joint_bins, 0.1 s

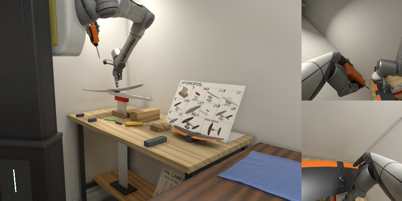R joints 89 34 -123 81 35 -27 103, 779 -72 220, 6 2 -100, 97 26 6, 71, tips 9 -8 134, 16 111 135, 7 47 80, -11 44 71. L joints 119 58 -114 128 30 -48 104, 636 29 553, 39 -9 -92, -82 42 -39, 36, tips 14 -24 134, 26 -76 136, 7 -77 136, -12 -67 130. Torso joints 886. Base. Camera -829 -554 391, 97 14 -17, 15 -99 0

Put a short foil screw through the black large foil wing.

131 125 125 129 131 124 126 143 129 131 128 128 125 128 128 128 128 128 128 128 132 125 129 119 138 134 121 51 128 128 128 128 128 128 128 128 128 128 128 128 128 128 128 128
